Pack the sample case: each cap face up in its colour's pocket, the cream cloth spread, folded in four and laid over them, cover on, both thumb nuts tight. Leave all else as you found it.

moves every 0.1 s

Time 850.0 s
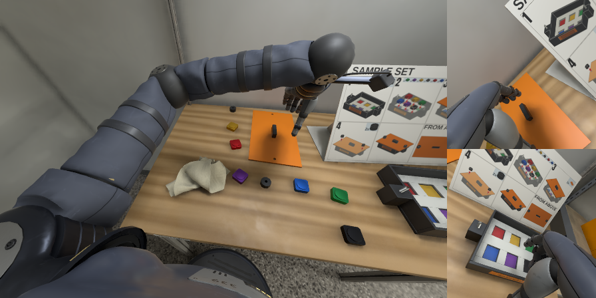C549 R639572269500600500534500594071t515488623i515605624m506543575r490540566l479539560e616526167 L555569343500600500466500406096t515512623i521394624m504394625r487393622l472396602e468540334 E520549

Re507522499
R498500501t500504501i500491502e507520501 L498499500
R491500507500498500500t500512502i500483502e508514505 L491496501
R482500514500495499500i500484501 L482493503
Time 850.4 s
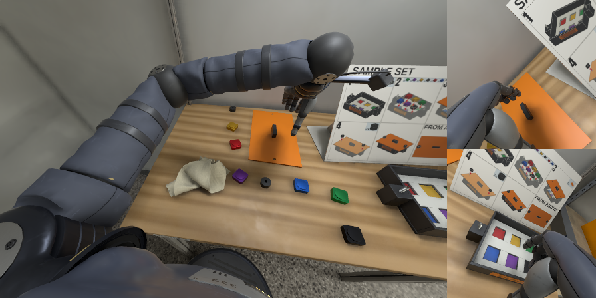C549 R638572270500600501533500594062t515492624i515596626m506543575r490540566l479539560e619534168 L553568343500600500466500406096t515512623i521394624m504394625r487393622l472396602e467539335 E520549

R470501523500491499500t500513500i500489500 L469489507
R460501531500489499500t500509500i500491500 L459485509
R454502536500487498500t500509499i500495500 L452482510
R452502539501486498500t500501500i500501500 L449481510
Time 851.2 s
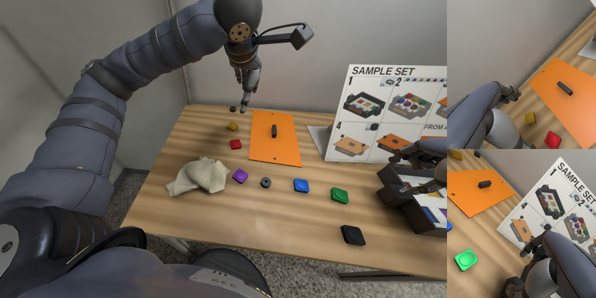C549 R602573299503600502497498600035t515511625i515580625m506543574r490540566l479539559e636556208 L514554351500600500466500406096t515512623i521394624m504394625r487393622l472396602e431537335 E520549

R451502538501486498500m500500501 L448480510
R451502538501486498500 L448480510
R451502539501486499500 L448480511
R451502539501486499500 L448480510
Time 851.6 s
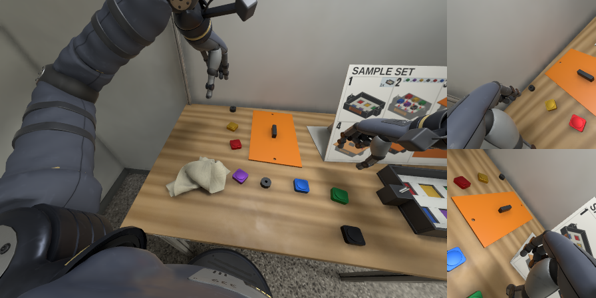C549 R581574316505600504477497597035t515512625i515581626m506543575r490540566l478539560e632565238 L492545355500600500466500406096t515512623i521394624m504394625r487393622l472396602e413537329 E520549

R451502538501486499500 L452482509
R451502538501486499500 L458484508
R452503538501486499500 L470488506e481497487
R452503539502486499500e470496545 L481492504
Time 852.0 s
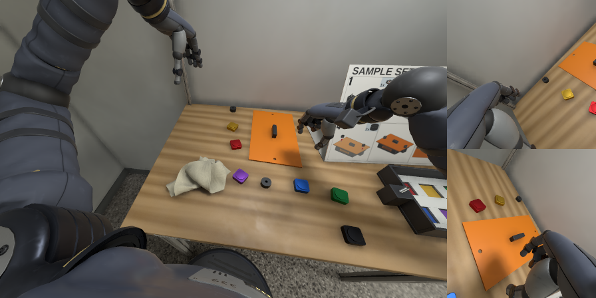C549 R560575332506600506457497590035t515512625i515581626m506543575r490540566l478539560e621567262 L474539358500600500466500406096t515512623i521394624m504394625r487393622l472396602e402537322 E520549

R452502539502486499500e467496542 L491496502
R452502538502486499500 L497499500
R452502538501486499500
R453502539501487499500
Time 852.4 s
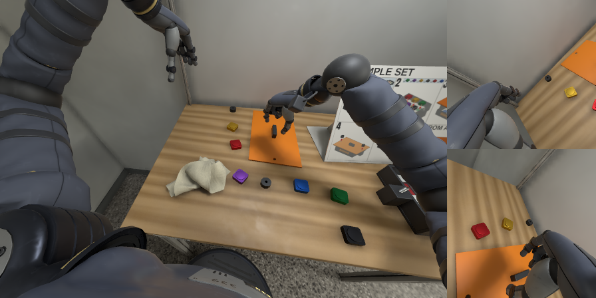C549 R539577349507599508439498579035t515512625i515581626m506543575r490540566l478539560e605565280 L472538359500600500466500406096t515512623i521394624m504394625r487393622l472396602e400537321 E520549

R452502539502486499500
R452504538502485499500
R456506535502485499500
R461510532502485499500
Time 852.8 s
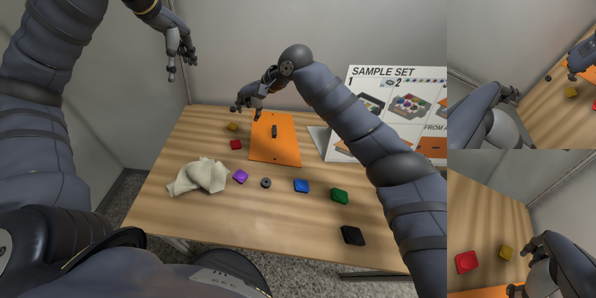C549 R519578365507599511423498564035t515512625i515581626m506543575r490540566l478539560e585561292 L472538359500600500466500406096t515512623i521394624m504394625r487393622l472396602e400537321 E520549

R469516526501490499500e468489512
R477520519501496500500e482488506
R489521511e493494503
R497519505e501499500
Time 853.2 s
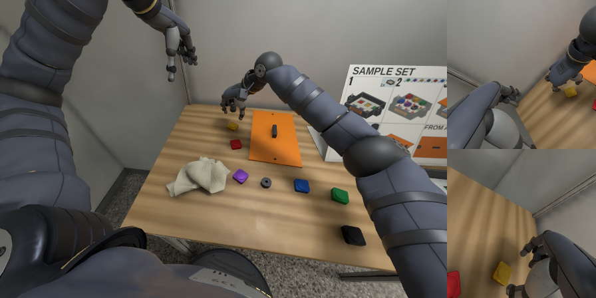C549 R508586373507599512417499556035t515512625i515581626m506543575r490540566l478539560e574557296 L472538359500600500466500406096t515512623i521394624m504394625r487393622l472396602e400537321 E520549

R502512502e505501498
Re503501499
hold
hold
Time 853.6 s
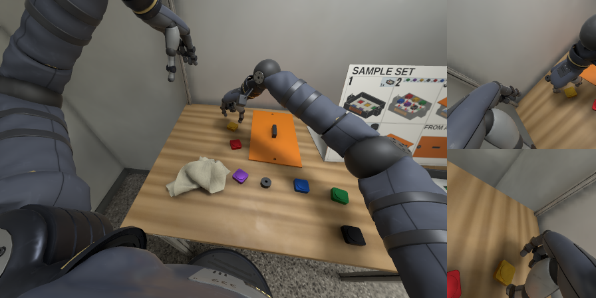C549 R508589374507599513418498557035t515512625i515581626m506543575r490540566l478539560e575557296 L472538359500600500466500406096t515512623i521394624m504394625r487393622l472396602e400537321 E520549

R501506499t500502500i500497500m500500499 L500500500
R502513498t500507499i500493499m500500498r500500498l501500498
R502518499t500502500i500497500m500500499r500500499l501500500
R501518499t500508499i500493499m500500498r500500498l501500498
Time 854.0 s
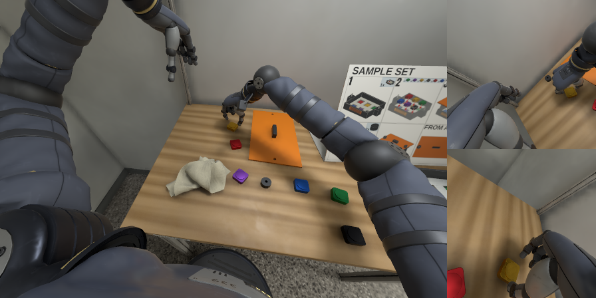C549 R508593374507599513418498557029t515516624i515576625m506543573r490540565l479539559e576560295 L472538359500600500466500406096t515512623i521394624m504394625r487393622l472396602e400537321 E520549

R500516499t500504500i500496500m500500501r500500501l500500501
R500513499i500496500
R501507500t500503500i500497500l500500501
Rt499500500i500499500
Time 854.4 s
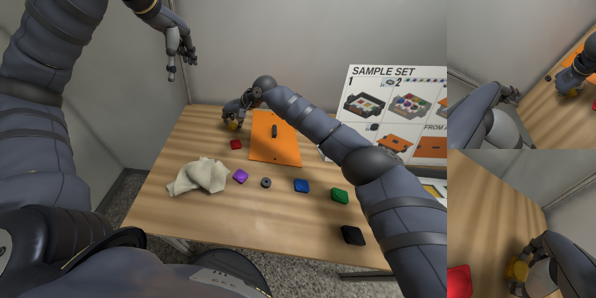C549 R509599373507599513418498557023t515520624i515573625m506543574r490540566l479539560e576563295 L472538359500600500466500406096t515512623i521394624m504394625r487393622l472396602e400537321 E520549

Rt500506499i501494499m500500499r500500499l500500499
Rt501508499i501492499m500500497r500500497l501500497
R500499500t501510498i501490498
R500491500t501511498i501489498m500500497r500500497l501501497
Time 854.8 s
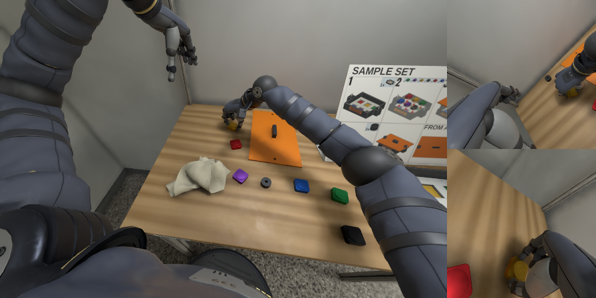C549 R509599373507599513418498557021t515521624i516572625m506543572r490540564l479539558e576563295 L472538359500600500466500406096t515512623i521394624m504394625r487393622l472396602e400537321 E520549

R500479499t501513498i501488498m500500497r500500497l501500497
R503465497i501490498m500500497l500500498e504480501
R509458493t499494502i499507502m500500502r500500502l500500502e511475499
R523462482500504500500r500499503l500499503e529482491
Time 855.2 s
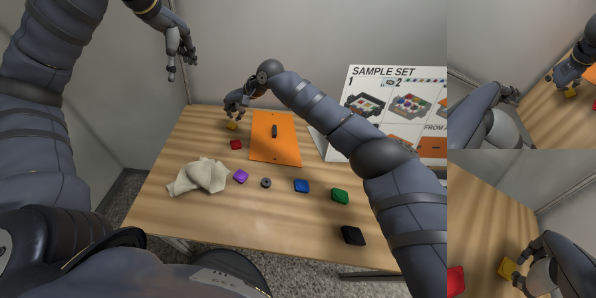C549 R511586372507599513418498557005t516532623i516562624m506543569r490540561l479539555e578556295 L472538359500600500466500406096t515512623i521394624m504394625r487393622l472396602e400537321 E520549

R528475478500506500500
R518489487m500500502r500500502l500500502
Rm500500502
Rm500500502
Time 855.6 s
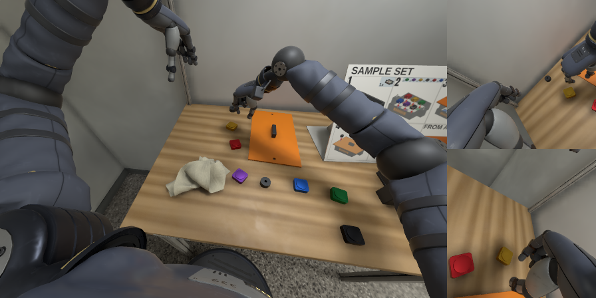C549 R518579367507599513421498561017t515524625i515570626m506543572r490539565l479539559e587554292 L472537359500600500466500406096t515512623i521394624m504394625r487393622l472396602e400537321 E520549

Rm500501502r500501501l500500501
hold
hold
R495499504500499500500t500495500i499505500
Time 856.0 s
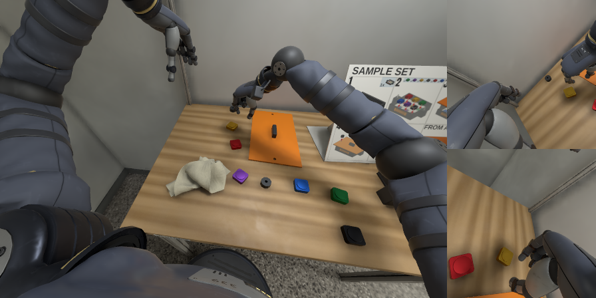C549 R518580367507599512421498561018t515523625i515570626m506544574r490540566l478539560e587554292 L472538359500600500466500406096t515512623i521394624m504394625r487393622l472396602e400537321 E520549

R488499509500498500500t500489500i499511500
R481501514500496500500
R479506516500496500500i500506500
R483515512500497500500
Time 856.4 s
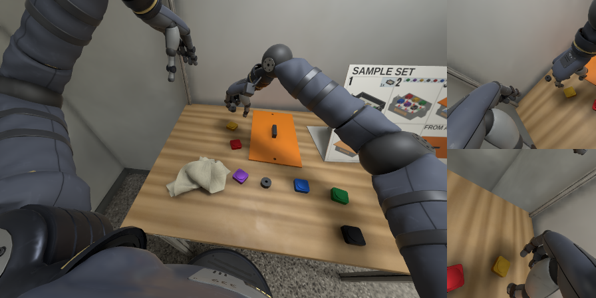C549 R512580371507599512418498558033t515514625i514580626m506544574r490540566l478539560e578553295 L472538359500600500466500406096t515512623i521394624m504394625r487393622l472396602e400537321 E520549

R490521507e492505501
R496520503e499503500
R500514501e503500499
R500508500
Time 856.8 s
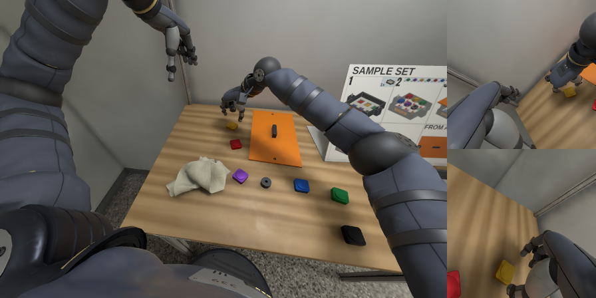C549 R508588374507599512417499556034t515513625i515581626m506544574r490540566l478539560e576554296 L472537359500600500466500406096t515512623i521394624m504394625r487393622l472396602e400537321 E520549

R500502500
hold
hold
R501507500t500503500i500499500
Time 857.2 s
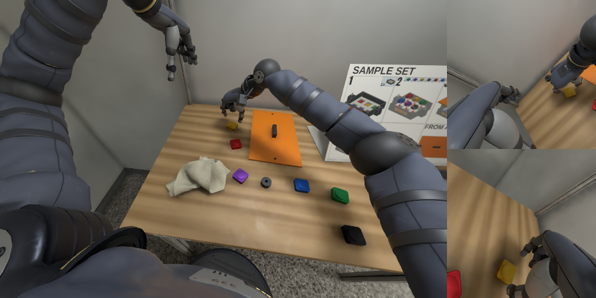C549 R508589374507599513417498556034t515513625i515581626m506544574r490540566l478539560e576554296 L472537359500600500466500406096t515512623i521394624m504394625r487393622l472396602e400537321 E520549

R501514500t500502500i500498500
R501518500
R500518500t500504500i500496500
R500516500t500505500i500495500
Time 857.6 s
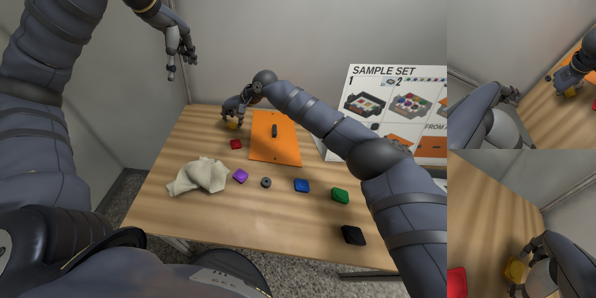C549 R508597374507599512417498556029t515516625i515578626m506544574r490540566l478539560e576558295 L472537359500600500466500406096t515512623i521394624m504394625r487393622l472396602e400537321 E520549

R500512500i500494500
R500507500t500504500i500494500
Rt500504500i500498500
Rt500504499i500495499
Rt501508498i501490498m500500498r500500498l501501498
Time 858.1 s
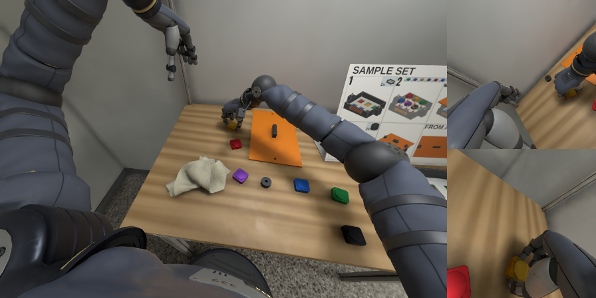C549 R508599374507599513417498556023t515521625i515573626m506544574r490540566l478539560e576560295 L472537359500600500466500406096t515512623i521394624m504394625r487393622l472396602e400537321 E520549

R500498500t501513497i502485497m500500497r500500497
R500490500t501514497i502485497m500500497l501500497
R501479499t501515497m500500497r500500497l501500497
R504465496m500500497r500500497
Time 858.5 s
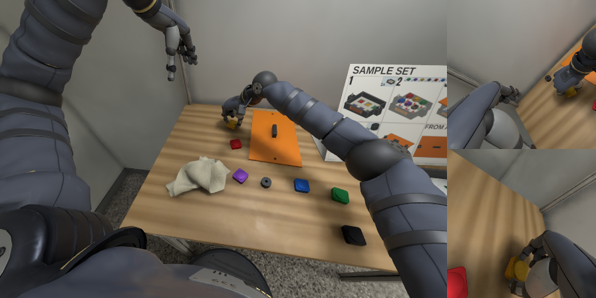C549 R508595374506599513417498556021t515521624i515571625m506544571r490540563l479539556e576558295 L472537359500600500466500406096t515512623i521394624m504394625r487393622l472396602e400537321 E520549

R509457492500501500500m500500497r500500497l500500498e512477497
R522460482500504501500m500500497r500500497l500500498e530479490
R536471472500508500500
R545484466500511500500t501514498m500500497r500501497l500501498
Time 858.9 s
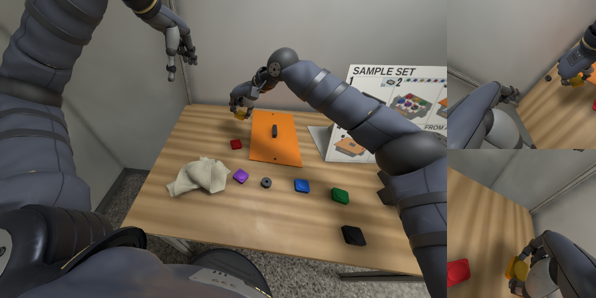C549 R517579367507599513421498561021t515521624i515571625m506544567r490540559l479540554e588550292 L472538359500600500466500406096t515512623i521394624m504394625r487393622l472396602e400537321 E520549

R547493464500512500500
R548499462499511500500t501513497i501487497m500500497l500501498
R547500462499511500500t501512497i501488497r499501499
R548501463499511500500t501511498i501489498m500501498l500501499e542499462
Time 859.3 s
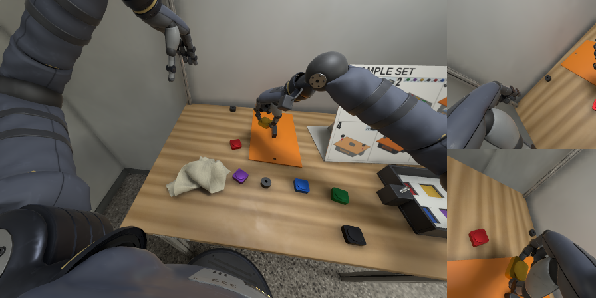C549 R537577351509599512432497574021t515521624i515571625m506544564r490541557l479541552e609551278 L472538359500600500466500406096t515512623i521394624m504394625r487393622l472396602e400537321 E520549

R548501463499511500500t500510498i501490498
R549501464499511500500t501512498i502489498r500501499
R549501465499511500500
R550501467499511500500r500501499
